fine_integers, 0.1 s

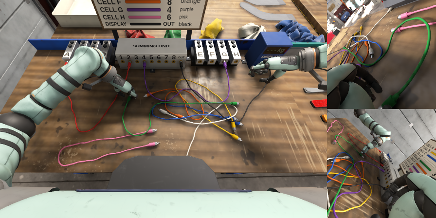R 427 -321 143, 8 28 -96, 28 91 29, 14, tips 14 21 91, 14 58 91, 6 36 62. L 427 151 19, 0 0 -100, 27 96 0, 13, tips 14 -21 90, 14 -58 91, 5 -36 62. Base. Head 0 57. Camera 110 -1 529, 46 0 -89, 0 -100 0
42727,-32059,14304,4608,30330,4470,1353,1431,2089,9094,1446,5779,9123,552,3624,6213,42696,15149,1853,4234,31112,1,1325,1424,-2099,9020,1440,-5755,9138,543,-3614,6229,0,0,0,17,9995

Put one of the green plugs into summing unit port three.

42735,-32058,14294,4608,30331,4470,1319,1435,2080,9095,1453,5787,9161,520,3666,6215,42646,15091,476,4235,31094,5,1303,1423,-2080,9021,1442,-5760,9135,544,-3620,6204,-2,-18,0,19,9993
